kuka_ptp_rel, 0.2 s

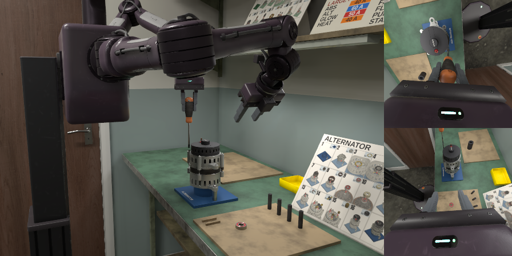R joints 93 81 -83 105 -77 43 33, 432 -271 366, 0 71 -71, 100 0 0, 50. L joints 142 26 -129 119 -58 34 -108, 415 112 353, 0 0 -100, -97 25 0, 33. Torso joints 888. Base. Camera -87 -1055 494, 40 90 -17, 91 -40 0

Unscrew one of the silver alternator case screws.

L: PTP_REL {A1 -0.48, A2 -0.03, A3 -0.19, A4 0.03, A5 0.21, A6 -0.56, A7 0.03}
L: GRIP(23.2)
